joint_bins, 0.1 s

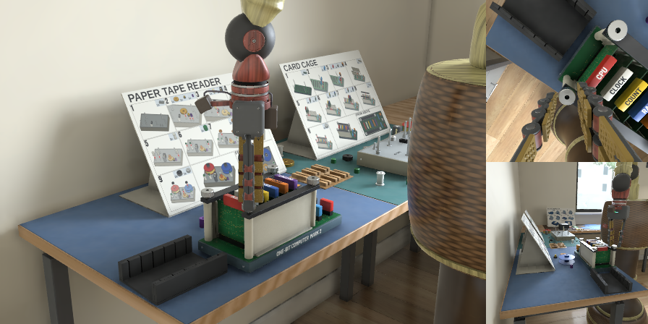R joints -46 22 45 94 0 18 -167, 366 350 150, 0 0 -100, 54 -84 0, 30. Torso joints 363. Base. Camera -224 1118 538, 59 -74 -32, -79 -62 -1

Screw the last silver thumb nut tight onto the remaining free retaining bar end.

128 128 128 128 128 128 166 40 128 128 128 128
